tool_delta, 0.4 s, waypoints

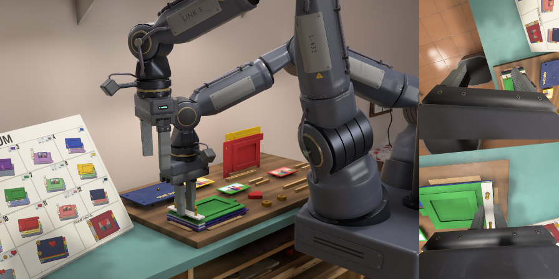R -63 459 1217, 0 100 0, -72 0 -70, 19. L -111 289 1058, 0 100 0, -40 0 92, 96. Base. Camera 519, 0 24 97, 100 2 0

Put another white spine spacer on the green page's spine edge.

R500500508499501501481 L500500500 B500500500
